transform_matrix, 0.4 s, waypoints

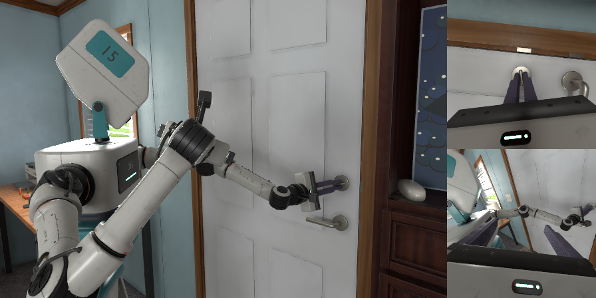R 375 -183 1300, -7 98 -16, 92 0 -40, 128. L 824 197 1100, 86 52 2, 14 -20 -97, 10. Camera 463 -980 1410, -3 99 -15, 100 3 -3
right matrix: 0.390 0.918 -0.070 0.375 0.179 -0.001 0.984 -0.183 0.903 -0.396 -0.165 1.300; gripper: 0.128
left matrix: 0.495 0.145 0.857 0.824 -0.834 -0.195 0.516 0.197 0.242 -0.970 0.024 1.100; gripper: 0.010

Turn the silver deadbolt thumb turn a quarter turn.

left matrix: 0.237 0.456 0.858 0.825 -0.396 -0.761 0.514 0.198 0.887 -0.461 0.000 1.100; gripper: 0.000
